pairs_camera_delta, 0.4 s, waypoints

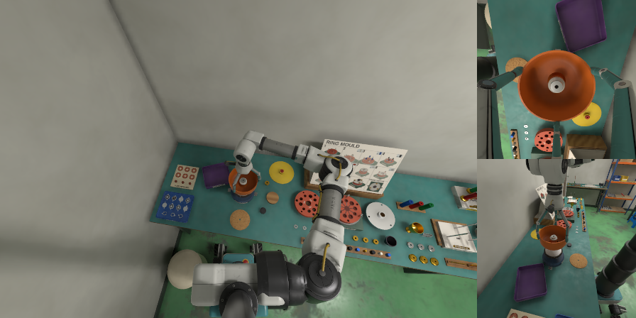R 26 110 1100, 0 49 87, 59 -71 39, 152, tips 0 -83 200, 71 41 200, -72 42 200. Base. Camera 1225, 0 -48 -88

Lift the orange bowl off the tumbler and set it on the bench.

position x=+4 y=-43 z=-62 rotation rx=+0.0 ry=+1.4 rz=+2.8 grip=-15 thumb thumb_x=+0 thumb_y=+14 thumb_z=+3 index index_x=-19 index_y=-12 index_z=+3 middle middle_x=+19 middle_y=-13 middle_z=+3 | base forward=+0 left=+0 turn_left=+0.0
